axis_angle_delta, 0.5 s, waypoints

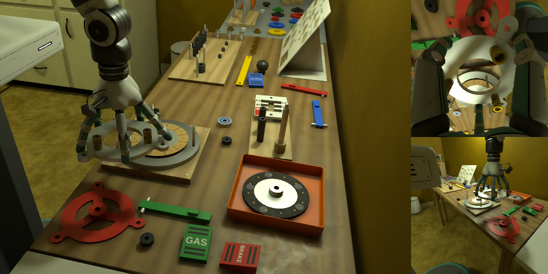R 433 -6 144, 0 -1 -100, -52 86 -1, 152, tips 0 -84 147, 90 -29 145, 50 68 147, -50 68 147, -100 -32 140. Camera 787 -616 613, -21 80 -56, 96 27 2

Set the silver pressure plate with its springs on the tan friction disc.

position: 2.5 15.5 -1.1; rotation: 0.38 0.30 0.88 1.1; gripper: 13.8; thumb: 0.0 1.9 0.3; index: 0.0 0.0 0.0; middle: -1.1 -1.3 0.3; ring: 1.0 -1.3 0.3; little: -0.1 0.0 0.0
